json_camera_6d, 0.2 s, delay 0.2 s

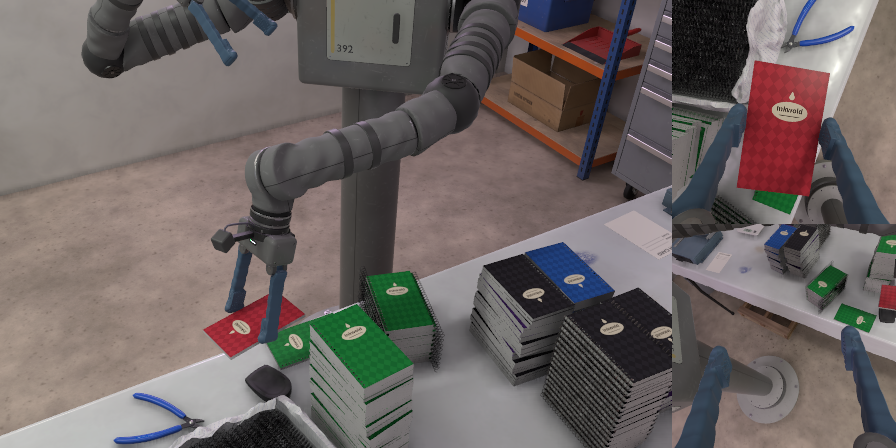R -159 -337 1261, 67 72 17, -45 58 -68, 124. L -137 152 1106, -20 91 35, -63 -40 67, 83. Camera 934, 1 -80 -60
{"right": {"position": [-0.159, -0.337, 1.261], "rotation": [0.593, -0.381, -0.709, -0.446, 0.578, -0.684], "gripper": 0.124}, "left": {"position": [-0.137, 0.152, 1.106], "rotation": [-0.749, 0.087, -0.657, -0.630, -0.400, 0.666], "gripper": 0.083}}

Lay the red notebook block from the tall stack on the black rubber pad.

{"right": {"position": [-0.159, -0.337, 1.261], "rotation": [0.593, -0.381, -0.709, -0.446, 0.578, -0.684], "gripper": 0.124}, "left": {"position": [-0.134, 0.211, 1.148], "rotation": [-0.894, -0.054, -0.445, -0.366, -0.486, 0.794], "gripper": 0.066}}
